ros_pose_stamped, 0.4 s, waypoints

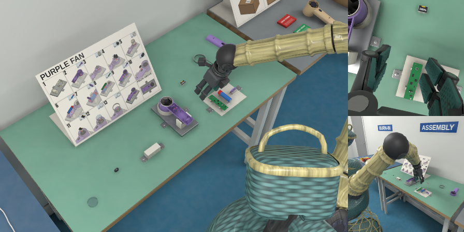R 687 -213 96, 31 10 -95, 27 -96 -2, 61. Base. Camera -123 335 1189, 54 -27 -79, -44 -90 0
pose: {position: {x: 0.6874, y: -0.2132, z: 0.0956}, orientation: {x: -0.977, y: -0.134, z: -0.163, w: 0.030}}
gripper: {position: 0.0613}
base: {forward: 0.0000, left: 0.0000, turn_left: 0.000}

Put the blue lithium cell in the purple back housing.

pose: {position: {x: 0.6668, y: -0.3009, z: 0.0888}, orientation: {x: -0.958, y: -0.131, z: -0.254, w: 0.039}}
gripper: {position: 0.0641}
base: {forward: 0.0001, left: 0.0000, turn_left: 0.000}
